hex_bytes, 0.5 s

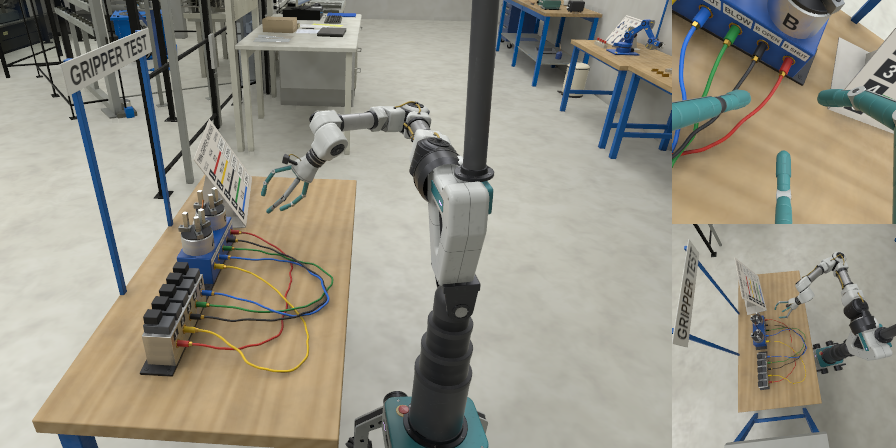R -194 754 1461, -65 76 7, 9 -2 100, 71, tips 0 -42 200, 36 21 200, -37 21 200. Base. Camera 917, 1 49 87, 100 -1 0

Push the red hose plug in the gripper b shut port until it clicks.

7DE7FB7218427B37E8970800800800800800800800800800800800800
